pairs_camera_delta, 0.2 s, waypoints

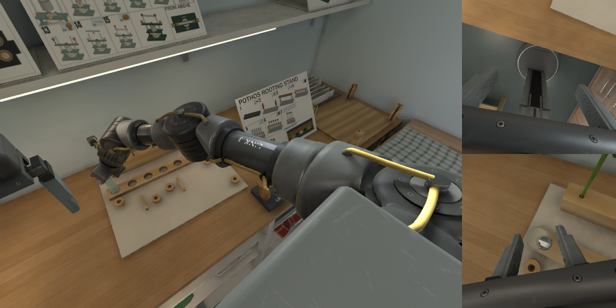R -445 76 778, -55 42 72, 34 -68 65, 47. L -270 96 278, 0 69 72, 77 -46 45, 110. Base. Head -40 46. Camera 1615, 0 -69 -72

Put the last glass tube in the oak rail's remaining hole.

R: position x=+0 y=+1 z=+2 rotation rx=+0.1 ry=+0.0 rz=+0.1 grip=-25 | L: position x=+0 y=+0 z=+0 | base forward=+0 left=+0 turn_left=+0.0 | head pan=+0.5 tilt=+0.0
